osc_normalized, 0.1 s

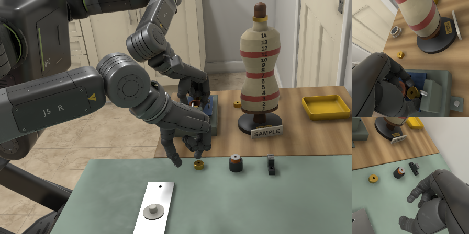R 479 -330 103, 0 1 -100, 83 56 0, 15, tips 15 26 124, 15 68 126, 7 43 74, -10 40 66, -21 39 60. L 475 -49 60, 0 0 -100, -81 -58 0, 12, tips 14 -28 124, 15 -65 125, 7 -44 70, -9 -40 62, -21 -39 55. Base. Camera 560 -923 518, -14 87 -48, 99 10 -10

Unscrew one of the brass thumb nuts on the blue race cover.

[0.000, 0.000, 0.000, 0.000, 0.000, 0.000, 0.68, 0.000, 0.000, 0.000, 0.000, 0.000, 0.000, 0.000, 0.000, 0.000, 0.000, 0.000, 0.000, 0.000, 0.000, 0.000, 0.001, 0.005, 0.001, -0.005, -0.002, -0.344, 0.75, 0.000, 0.000, 0.000, 0.000, 0.000, 0.000, 0.000, 0.000, 0.000, 0.000, 0.000, 0.000, 0.000, 0.000, 0.000, 0.000, 0.000, 0.000]
